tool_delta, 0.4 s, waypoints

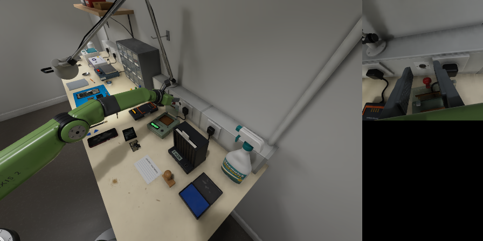R -32 438 631, 56 51 65, 76 0 -65, 40. Camera 1390, 0 70 72, 100 0 0

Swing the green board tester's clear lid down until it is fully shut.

R470501484500489500500
